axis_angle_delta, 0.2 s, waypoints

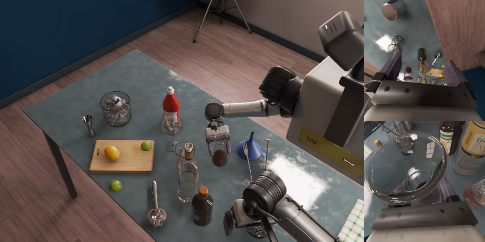R 106 -385 138, 51 69 -51, 78 -62 -7, 61. L 443 -42 431, 1 -11 -99, 80 -60 8, 94. Base. Camera 875 146 1277, -50 -49 -72, -70 72 0

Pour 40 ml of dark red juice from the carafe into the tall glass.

right position: 0.2 -0.2 1.8; rotation: 0.13 0.63 -0.77 8.5; gripper: 5.2
left position: 0.0 0.0 0.0
base: 0.0 0.0 0.0
